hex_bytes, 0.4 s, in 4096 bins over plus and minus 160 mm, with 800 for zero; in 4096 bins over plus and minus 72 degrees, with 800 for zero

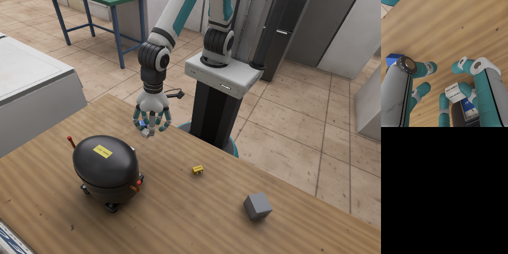R -89 519 511, -5 99 -10, -49 -11 -86, 50, tips 0 -33 147, 30 -10 146, 20 26 147, -20 26 147, -31 -10 146. Base. Camera 635, 7 71 71, 100 -9 0

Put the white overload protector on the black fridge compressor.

7F7875816800800800C7580080080080080080080080080080D801800800800800800800800
